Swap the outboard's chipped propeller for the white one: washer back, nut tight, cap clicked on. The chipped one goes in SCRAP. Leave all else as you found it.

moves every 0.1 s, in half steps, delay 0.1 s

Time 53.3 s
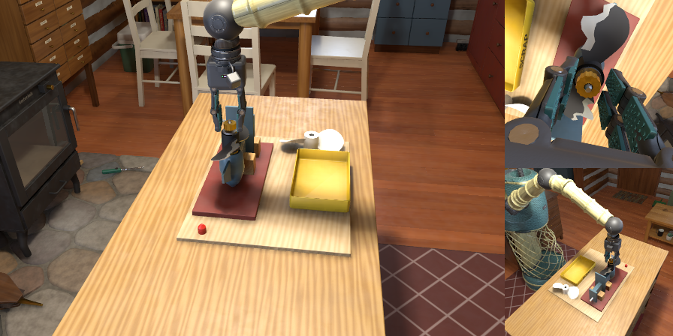C533 R487629506500600500401500516037e599540475

R500500500500610500500
R500502500500610500500
R502504500500610498500
R502502500500612498500e491516459
R500502498500610500500
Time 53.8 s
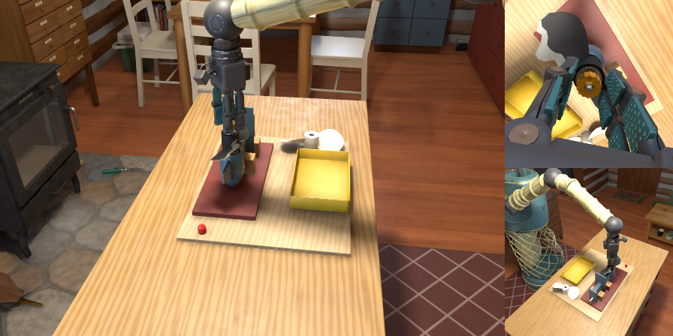C533 R487629506500600500474500597037e596544462

R500502498500612500500
R502500500500612500500e491518465
R502502500500610500500
R500504498500610498500
R500502498500610498500
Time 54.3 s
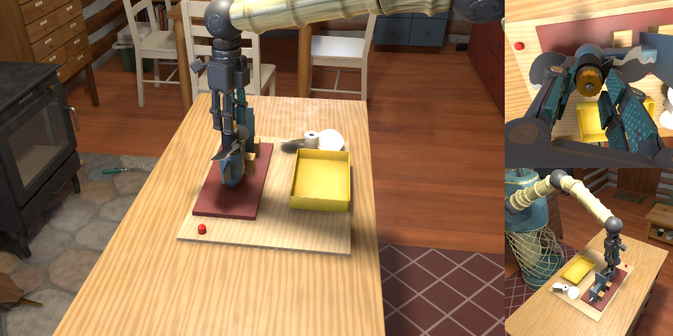C533 R487629506500600500563500578037e594548454

R502502500500610500500e491520474
R500500500500610500500
R500502498500608500500
R500502500500606500500e493520478
R502502500500604500500
